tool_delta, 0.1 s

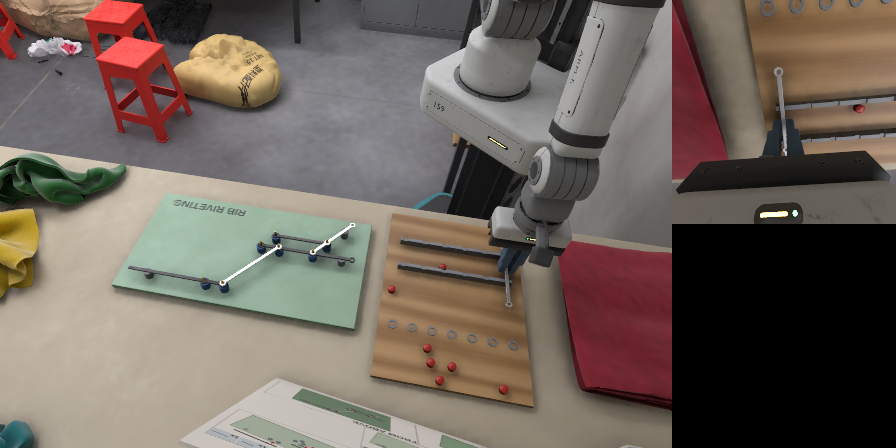R 315 619 419, 0 100 0, -98 0 18, 6. Base. Camera 650, 2 77 63, 100 -2 0

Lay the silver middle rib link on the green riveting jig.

R500500500500500500494 B500500500
